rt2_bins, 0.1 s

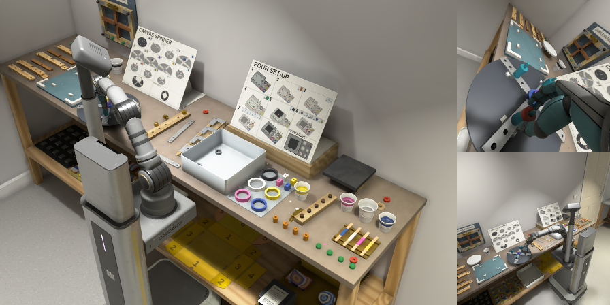R 239 531 949, 0 0 -100, 59 80 0, 31, tips 13 17 104, 20 61 105, 5 61 105. Base. Camera -929 -1239 2248, 60 52 -61, 65 -76 -1

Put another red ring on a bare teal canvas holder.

0 128 128 131 128 128 128 155 128 128 128 128 128 128 128 128 128 128 128 128
